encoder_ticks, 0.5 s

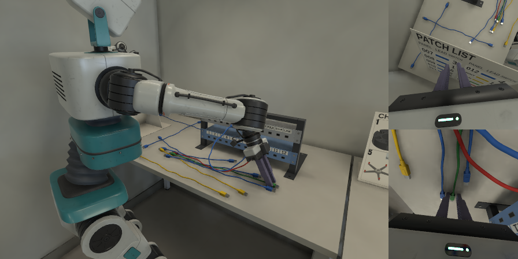R joints 77 38 -103 79 -122 84 127, 544 -369 17, 12 -49 -86, 97 23 0, 21. L joints 139 91 -121 87 -77 94 135, 414 525 269, 24 -24 -94, -70 -71 0, 23. Torso joints 345. Base. Camera -152 -754 530, 58 73 -36, 78 -62 0
2926,2480,873,2943,656,3005,3487,21,3625,3078,669,3044,1177,3114,3584,23,345,0,0,2048

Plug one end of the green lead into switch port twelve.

2926,2480,873,2943,656,3005,3487,0,3625,3078,668,3044,1177,3114,3584,23,345,0,0,2048
